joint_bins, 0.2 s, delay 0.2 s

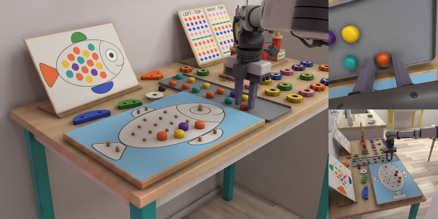R joints -36 93 105 69 82 77 47, 871 33 795, 1 1 -100, -98 -21 -1, 31. Torso joints 605. Base. Camera 142 730 1200, 79 -48 -40, -52 -85 -1

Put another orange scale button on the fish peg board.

128 128 128 128 128 128 128 0 128 128 128 128
